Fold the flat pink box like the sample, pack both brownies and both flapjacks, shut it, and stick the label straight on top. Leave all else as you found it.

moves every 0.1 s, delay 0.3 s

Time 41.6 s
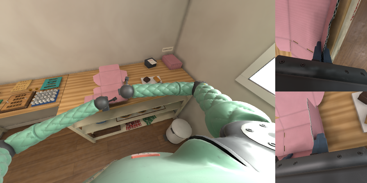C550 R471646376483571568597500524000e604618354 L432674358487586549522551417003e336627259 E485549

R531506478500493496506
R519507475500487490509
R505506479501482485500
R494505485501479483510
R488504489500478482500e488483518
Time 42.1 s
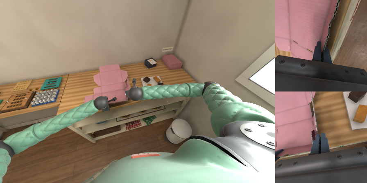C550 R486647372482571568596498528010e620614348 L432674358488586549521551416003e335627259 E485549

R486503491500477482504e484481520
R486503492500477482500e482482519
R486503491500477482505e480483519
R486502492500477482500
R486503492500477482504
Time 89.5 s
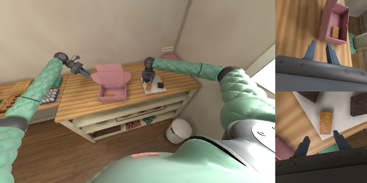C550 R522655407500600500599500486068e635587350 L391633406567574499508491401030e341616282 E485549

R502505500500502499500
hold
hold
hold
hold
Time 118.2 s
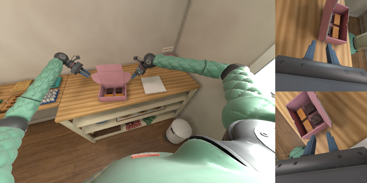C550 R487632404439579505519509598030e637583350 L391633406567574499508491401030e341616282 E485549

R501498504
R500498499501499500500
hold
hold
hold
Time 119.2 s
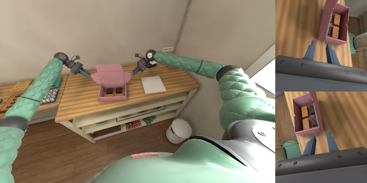C550 R487632413433574492492503600030e633586352 L391633406567574499508491401030e341616282 E485549

hold
R500499499
R496503499500500500497 L503502497502500500497
R489511498 L510509494505499500500
R483517497e480511510 L514515494505499500494
R482518497500500500495e480510510 L515516497
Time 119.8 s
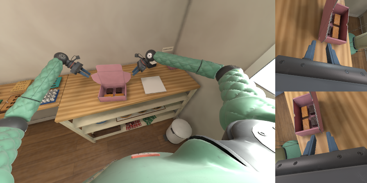C550 R487632413433574492492503600030e633586352 L391633406567574499508491401030e341616282 E485549

R487513498 L512511499
R494506498 L506505499
L502500499
hold
R501498498500500500478 L500498498500500500478
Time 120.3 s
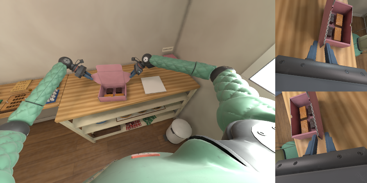C550 R480640412433574491491504600022e627590355 L398640405567574503509496400022e343621279 E485549

hold
hold
hold
hold
hold
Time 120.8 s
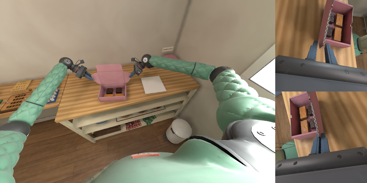C550 R479640412433574492491504600002e627590355 L398640404567574503509496400021e343621279 E485549

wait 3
L501498499
hold
L502497498
hold
hold
L501498499
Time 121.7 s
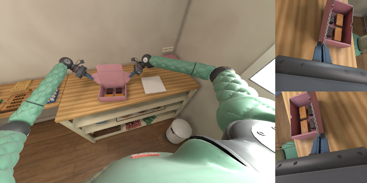C550 R479640412433574491491504600002e627590354 L398640405567574503509496400002e343621279 E485549

R500498499500501499500 L501498498500499500500
R500498496501508499500 L502498495501493500500
R500499492501515499500 L502498492501486500500
R499499488501518499500 L503497489501482500500
R498499488501518499500 L503497489501482500500
R498499489501518499500 L503499491501481500500
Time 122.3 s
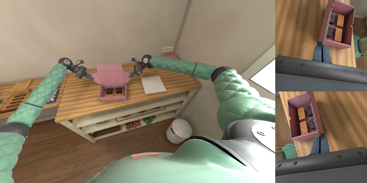C550 R480640411433574497499503600002e628590353 L398640403566575508516497401002e342621276 E485549

R497500490500518499500 L504500492501481500500
R496500490500518499500e494504503 L504499491501482500500
R496499490501518499500e494508502 L505498491501482500500
R495499490501518500500e490514502 L506498491501482500500
R495500491501518500500 L506499492501482500500
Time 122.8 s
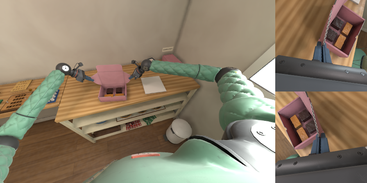C550 R479640406437575521532501595002e632589352 L400640399559575531548499412002e337625263 E485549

R494500491501518500500 L507499492501482500500
R494500491501518500500 L507499493501482500500
R493500492501518500500 L508499493501482500500
R493500493501518500500 L508499494501482500500
R493500493501517500500 L509499495501482500500
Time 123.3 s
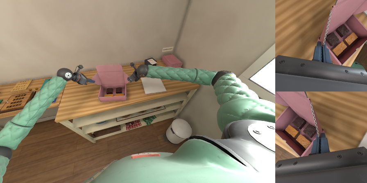C550 R477640402448574542562500578002e630595351 L403640395544574551575501434002e334628253 E485549

R493500493501518500500e474518507 L509499495501482499500
R492500494501518501500e472517508 L509499495501483499500
R492500494502518501500 L509499495502482500500
R492501494503517501500 L510501495504483499500
R493502493505517501500 L510502494506484499500
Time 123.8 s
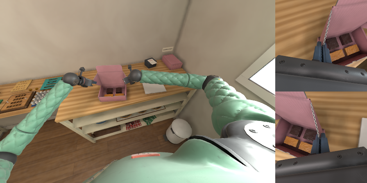C550 R473640399465573559585499553002e620605353 L406640392525573564593501463002e338634249 E485549

R493503491507517502500 L510502494507484499500
R493504491508515502500 L509503494508485499500
R494506491510514503500e473519499 L509505493510485499500
R494507492511513503500 L509505492512487498500
R495507491512513504500 L508506493513488498500
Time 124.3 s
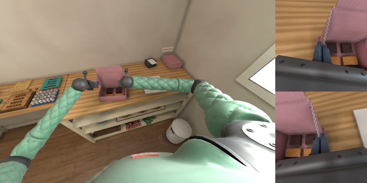C550 R470641396484566573597498523002e605616355 L411641390504566575600502494002e347645247 E485549

R496509491513512504500 L507507493514489498500
R497511491515508504500 L506509492516492499500
R499512491517504503500e491512494 L504511492518495500500
R501513492517501502500e497507496 L503511492518499501500
R502514493518499500500e500506495 L502513492518501502500
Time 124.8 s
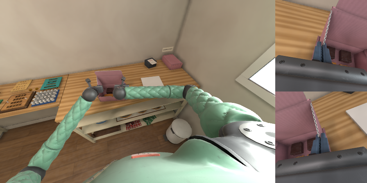C550 R467645392498547588600503500002e593626353 L414645387486547587598497517002e362660237 E485549

R504512494516496498500e506502496 L499512493516505504500
R506510495513493496500e511496499 L497510495512508506514
R504506497508495496500 L498505497507506505500
hold
R501500500500500500500
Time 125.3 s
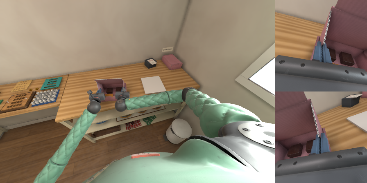C550 R467652389495519598600504504002e593630351 L414652384488518598599496513002e373670218 E485549

L501498497
L502496484
L501493473499500501500
L490487473496503505503e473483484
L478478481493508509505e453468494
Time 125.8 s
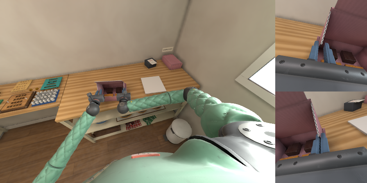C550 R468653388492513599600501507002e595629351 L414653382491514599600499510016e371669214 E485549

L471471492490512513500e438455507
L472469500488514516505e437448519
L481469507486515518500e445449529
L491469510485516519506e458456537
L499471511485516519500e473468541
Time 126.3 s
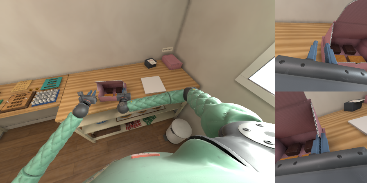C550 R468653389492513599600501508002e595629352 L405643373500525597599514497026e354657208 E485549

L502473511485516518505e485480543
L502472511485517519500e496489548
L503473511484517519505e504495551
L505474510485517518500e501486554
R501499499 L509475509486516518504
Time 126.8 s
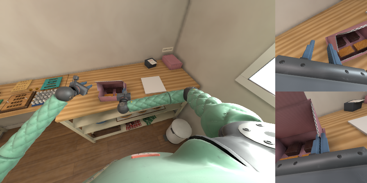C550 R468653388492513599600501508002e596629351 L401629379513552584583540462037e335637225 E485549

L515480508486515518500
L524482506485516518500
L537487504485516518500
L548493502487514517503
L552497500488513516500
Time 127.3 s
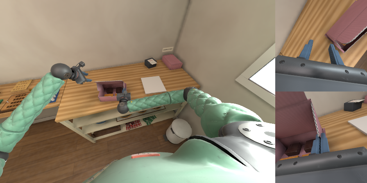C550 R468653388493513599600501507002e596629351 L406617384514577562551548429046e333627251 E485549

L551497499488513515500
L546497499490511513500
L537498500492509510500e517477541
L522499499495505506500e506477525
hold
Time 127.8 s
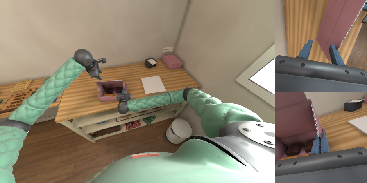C550 R468653388492513599600501508002e595629350 L430615384501592540517539409049e343617283 E485549

hold
L499498498500500499500
L500498499
L501499499500500500504
L502505495
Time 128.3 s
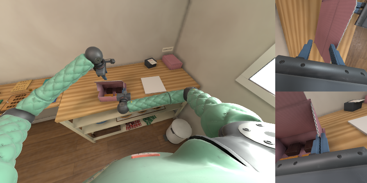C550 R468653387492514599600501508002e595629350 L437615384497594534508534406049e347610294 E485549

L502511489500500500508
L501516486
L501521486
L501526490
L501528497
